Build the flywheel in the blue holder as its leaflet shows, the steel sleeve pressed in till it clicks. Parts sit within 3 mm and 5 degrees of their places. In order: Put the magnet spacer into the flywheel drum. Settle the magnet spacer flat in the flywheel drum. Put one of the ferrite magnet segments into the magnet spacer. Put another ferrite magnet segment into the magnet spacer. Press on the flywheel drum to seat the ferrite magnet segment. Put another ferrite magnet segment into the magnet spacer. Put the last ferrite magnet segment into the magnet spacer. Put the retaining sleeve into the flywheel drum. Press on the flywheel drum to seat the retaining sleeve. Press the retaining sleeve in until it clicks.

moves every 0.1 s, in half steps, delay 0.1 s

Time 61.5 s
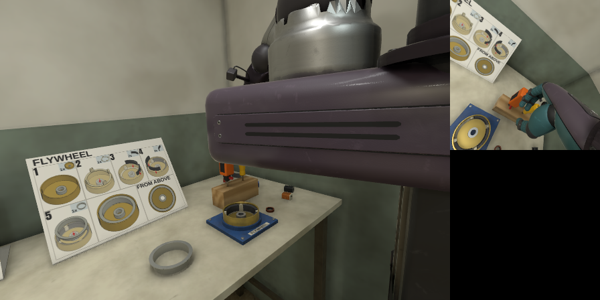C511 R510519433500600500438500579022t515528624i523565626m506565626r490540566l478539559e573399380

B527476500
B517485500
hold
hold
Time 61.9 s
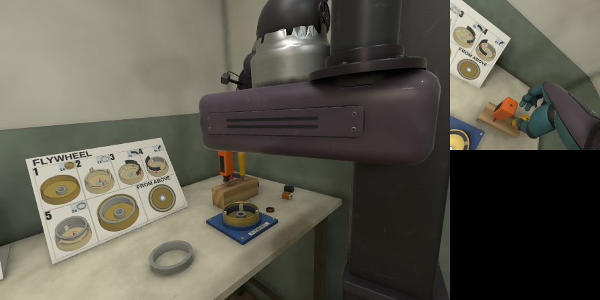C511 R507519447500600500438500579022t515528624i523565626m506565626r490540566l478539559e571399391

hold
hold
hold
hold
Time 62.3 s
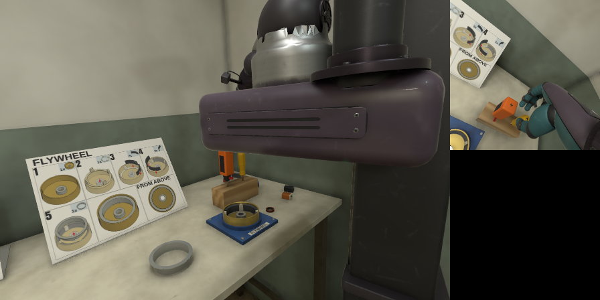C511 R508519445500600500438500579022t515528624i523565626m506565626r490540566l478539559e571399391

hold
hold
R501504513500506500500
R502512534500514500500
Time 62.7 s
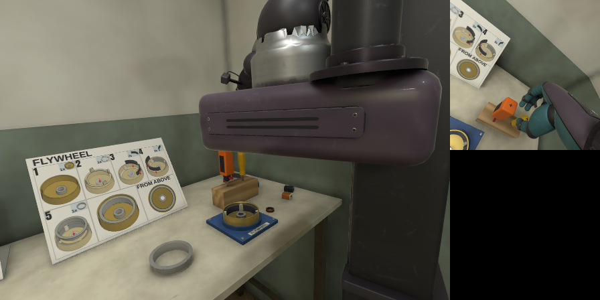C511 R508519446500600500439500579022t515528624i523565626m506565626r490540566l478539559e571399391

R502522563499526503500
R504530586499534503500
R504536601497540503500e496556570
R506538609499544503500e492560574
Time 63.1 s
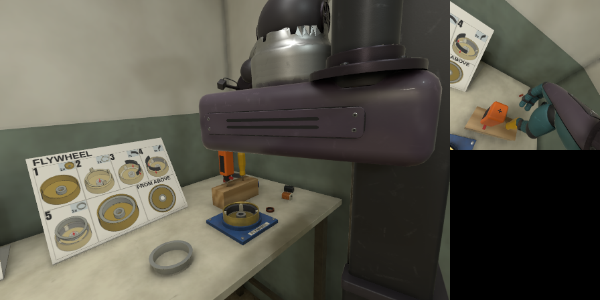C511 R508524460499600499455500589022t515528624i523565626m506565626r490540566l478539559e570406401

R506540611500546504500e489564573
R507540613500548504500e481564570
R505540614500548504500e476566568
R505540614502546504500e470568564
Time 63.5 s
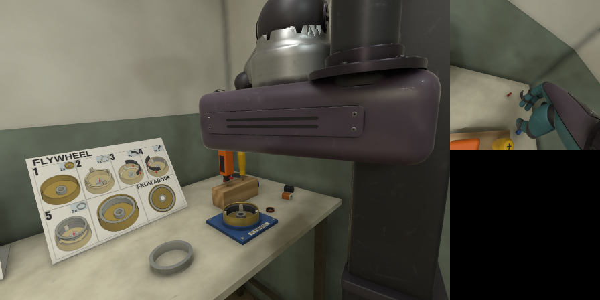C511 R509532480495600499482501598022t515528624i523565626m506565626r490540566l478539559e567417413

R505538612502546504500e466568561
R506538611502546504500e463572559
R506538611502548504500e458576557
R506542611502548504500e452582555
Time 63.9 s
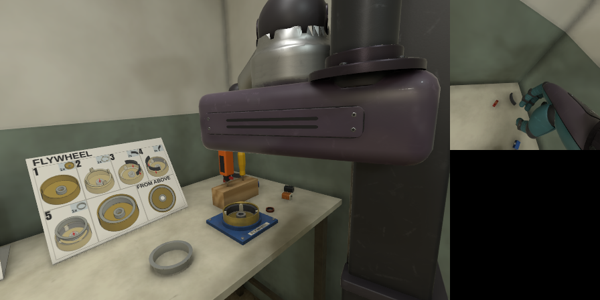C511 R510539500493600500509501600022t515528624i523565626m506565626r490540566l478539559e560430424

R507552607503548503500e447588553
R505564599503546503500
R504580582503546503500
R503594565503546503500
